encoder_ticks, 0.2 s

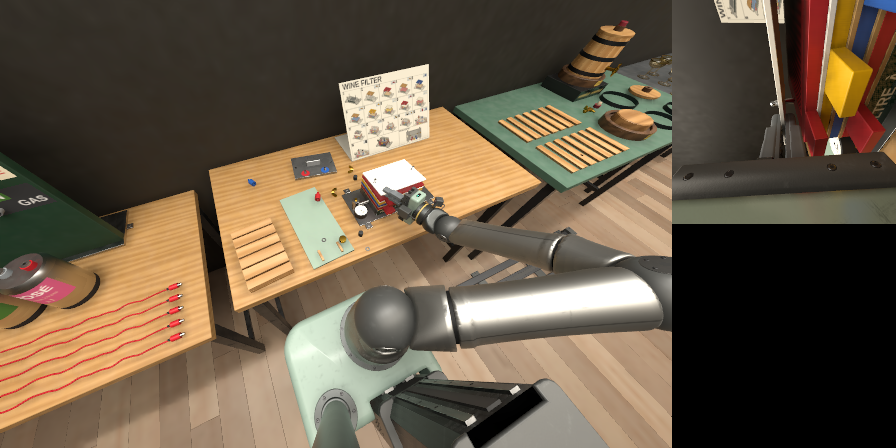R joints -62 -66 -122 135 -110 -36 -75, 387 -240 117, 94 34 -9, -9 0 -100, 3. Torso joints 498. Base. Camera -3 121 677, 51 -23 -83, -41 -91 0
1348,1302,659,3578,795,1643,1190,3,498,0,0,2048

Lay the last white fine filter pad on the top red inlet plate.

1343,1315,657,3579,797,1652,1204,4,498,0,0,2048
